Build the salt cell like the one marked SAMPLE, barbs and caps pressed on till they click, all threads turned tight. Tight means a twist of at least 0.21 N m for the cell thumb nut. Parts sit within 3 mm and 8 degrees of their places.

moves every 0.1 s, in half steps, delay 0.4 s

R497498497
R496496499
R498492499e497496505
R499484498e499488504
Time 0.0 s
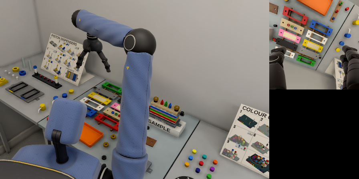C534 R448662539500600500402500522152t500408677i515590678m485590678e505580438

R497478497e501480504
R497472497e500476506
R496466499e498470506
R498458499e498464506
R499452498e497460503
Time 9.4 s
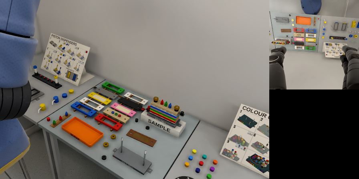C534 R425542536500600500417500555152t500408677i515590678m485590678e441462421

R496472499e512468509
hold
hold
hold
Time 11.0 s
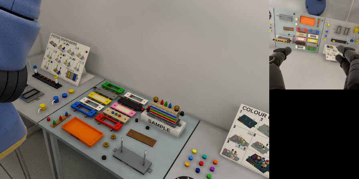C534 R434546527500600500411500545129t500424676i515576678m485576678e460451416

R539582446500478500500t500500499i500502500m500502500e562528475
R539580446500476500500e560528477
R539580446500476500500i500509499m500509499e563534480
R539582446500476500500e582552487
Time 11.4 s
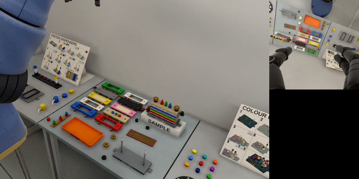C534 R442565515500600500405500530121t500427678i515570679m485570679e476456409

R541584447500476500500e582558487
R541582447500474500500
R539580446498474499500
R535580447498474499500e574562487
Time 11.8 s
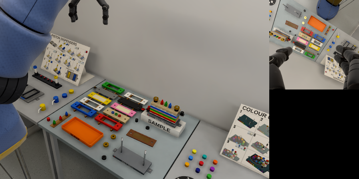C534 R452583504500600500401500513124t500426677i515572679m485572679e489462403

R537582448500474500500e577570483
R541584447500474500500e580578480
R541580447501476498500e576582479
R542582445501474498500e571580475
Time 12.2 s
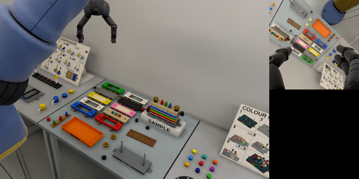C534 R461601492499600500400499494125t500425676i515573678m485573678e504472399

R539580448500474500500e572588472
R537580448500474500500e564586470
R537582448501474498500e563592465
R539582446501474498500e560598460
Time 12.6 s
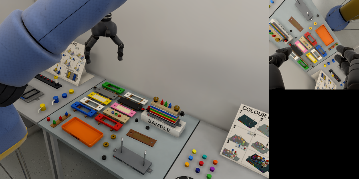C534 R471620481500600500403500475125t500425676i515573678m485573678e520488395

R541582449500476500500
R541582447500476500500
R539582446501476498500
R539582446501476498500e529560454
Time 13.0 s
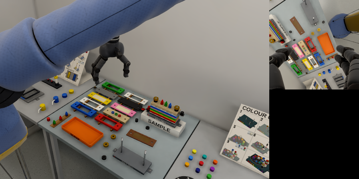C534 R479638470500600500410500456125t500425676i515573678m485573678e534506389

R539580446501478498500e526558451
R539580446501478498500e524560448
R541580449501478498500e522560448
R541582447500480500500e521564444
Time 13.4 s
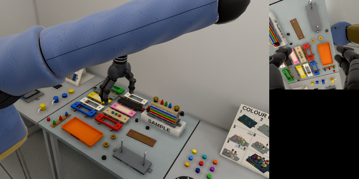C534 R489656458499600500420500440125t500425676i515573678m485573678e543522379

R541582447500480500500e520564439
R539580448501482498500
R536574452501484498500e515576436
R529562460501486498500e513590427
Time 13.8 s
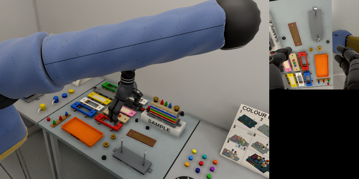C534 R498674447500600500431500428125t500425676i515573678m485573678e548534370

R521544468501490498500e508576438
R514532477501494498500e505556452
R505514491e502534469
R499504498e501518482
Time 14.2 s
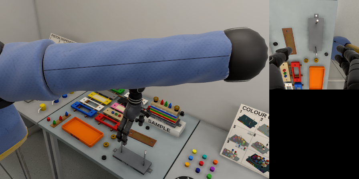C534 R507691436499600500441499419125t500425676i515573678m485573678e551548358

R498496501500500500500e500500492
Re500500492
hold
R497498497
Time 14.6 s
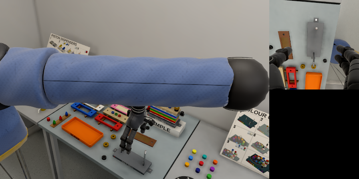C534 R510698432500600500445500417125t500425676i515573678m485573678e553560349

hold
hold
R496496501
R494494500
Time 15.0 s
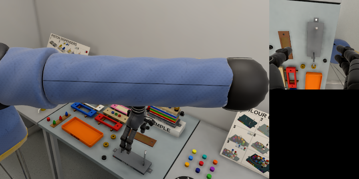C534 R510698433500600500445500417125t500425676i515573678m485573678e553560349

R494494500
hold
hold
R495482511t500504500i500499500m500499500e501504498
R495468528500502500500t500513500i500491500m500491500e501512502
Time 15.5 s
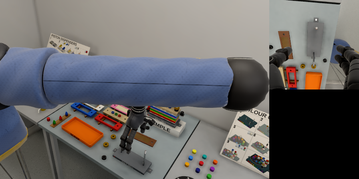C534 R510697433500600500444500417125t500425676i515573678m485573678e553560349

R495466559500516500500t500514500i500489500m500489500e502504540
R494476585500536500500t500509500i500489500m500489500e503490575
R493486604500558500500t500504500i500489500m500489500
R492498606500576500500t500502500i500489500m500489500
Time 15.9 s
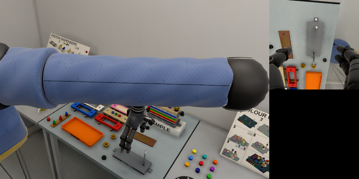C534 R510696433500600500445500417124t500426676i515573678m485573678e553560349

R492504601500586500500t500504500i500488500m500488500
R494504594500586500500t500507500i500488500m500488500e492506585
R495506590501588498500t500509500i500488500m500488500
R493508587501588498500t500509500i500495500m500495500
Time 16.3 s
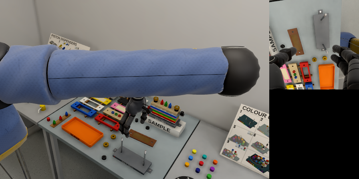C534 R509691450500600500425500433098t500439676i515560678m485560678e553559364

R492512583500586500500t500511500i500495500m500495500
R494512583502586499500t500503500i500496499m500496499e484524568
R495514581502586499500t500514498i500486498m500486498e482522566
R492514583502588499500t500504500i500499500m500499500e479518569
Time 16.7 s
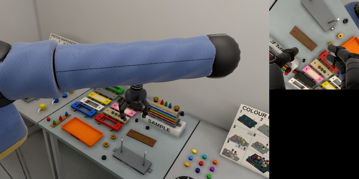C534 R509693471500600499400500491077t500445676i515546678m485546678e551560385

R493514581500588500500t500513498i500493499m500493499e477518570
R493518581500588500500t500498501i500506501m500506501e476528568
R494520583501588498500e476540568
R494522583502586499500i500505501m500505501e474546566
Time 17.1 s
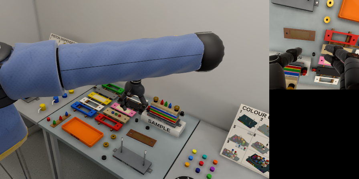C534 R508696489500600500415500553060t500455676i515538677m485538677e547565400

R493522587502586499500e469544562
R493528589502586499500
R493534595501586498500
R492542599501582498500
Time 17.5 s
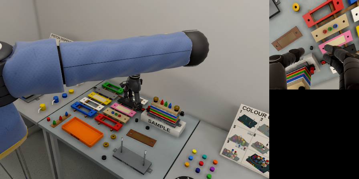C534 R507701507500600499465501594056t500460676i515538678m485538678e542571416

R493546595502558499500e443554580
R494550577502530499500e446544570
R497546551502512499500e461538545
R497536528e474530526
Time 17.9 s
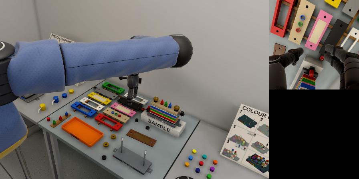C534 R507707527499600499528501596059t500458677i515540678m485540678e534581431

R500520508
hold
hold
hold
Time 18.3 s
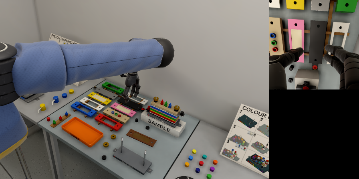C534 R506718544499600499555501583059t500458677i515540678m485540678e523590446

R495510503502500499500
R493524502503500497500
R494532500
R496532501502500499500
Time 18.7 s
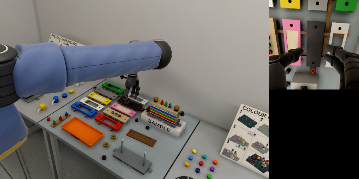C534 R506721545500600500555500584059t500458677i515540678m485540678e522592447

R496528499
R496518499
R496508499
hold
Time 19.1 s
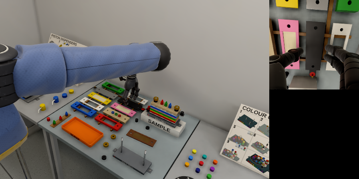C534 R506726545501600501555499584059t500458677i515540678m485540678e521595447

Rm500501500
hold
Rt500505500i500495500m500495500
R498498499
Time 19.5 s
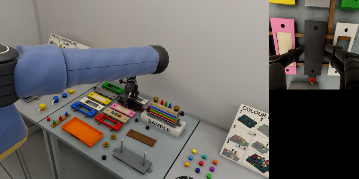C534 R506730546501600502555498584059t500459676i515540678m485540678e520598447

Rt500505500i500495500m500495500
Rt500499500i500499500m500495500
Rt500501500m500499500
Rt500507499i500494499m500495499
Rt500514497i500490498m500491498
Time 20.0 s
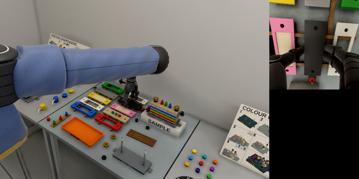C534 R506730546501600502555498584054t500461677i515538678m485538678e520598447

Rt500517496i500486497m500487497
hold
Rt500516496i500485497m500486497
R496492499
R496484499
R498474499
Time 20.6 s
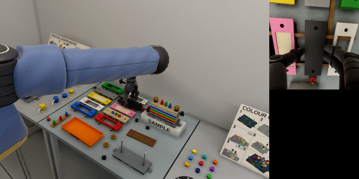C534 R506730546501600502555498584051t500464676i515537678m485537678e520598447

R498466499e501480502
R498462499
R496466499
R496476499
hold
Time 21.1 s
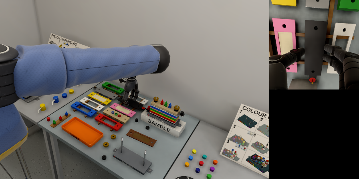C534 R506727545501600502555498584050t500464677i515537678m485537678e521597447

hold
hold
hold
R497476495
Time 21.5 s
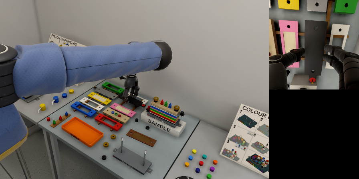C534 R505722546501600502555498584050t500464677i515537678m485537678e522593446

R498456491500498500500
R500434475500490500500
R498426454500478500500e532452465
R500420432500454500500e543436447
R502426416498430499500
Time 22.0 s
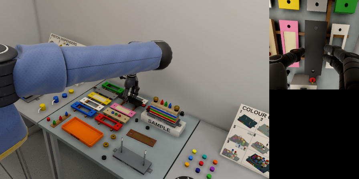C534 R506721545501600502555498584050t500464677i515537678m485537678e523592446

R502440407498420499500
R502446405498416501500
R502458407498418501500
R501462409498416501500e533452430
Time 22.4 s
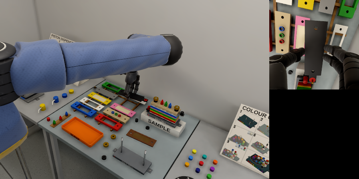C534 R506706537501600503539497592050t500464677i515537678m485537678e531581437

R499468411498416499500e528456433
R501470411498416499500e524464434
R501476411498416501500e522472433
R501478411498416501500e520472433
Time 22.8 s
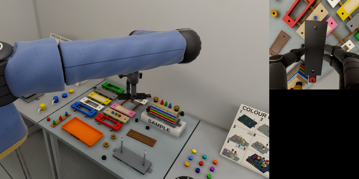C534 R507695517500600503480497598050t500464677i515537678m485537678e540570420

R501480411498416499500e521476429
R501484409498416499500e516478432
R501486409498416499500e515482429
R501490409498418499500e516488424
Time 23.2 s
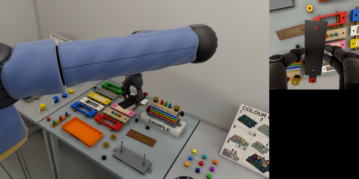C534 R507690498499600502427498568050t500464677i515537678m485537678e546561405

R502492407498420501500e515490421
R501494403498418501500e512494418
R501500397498416499500e509498413
R501504395500418500500e506504408
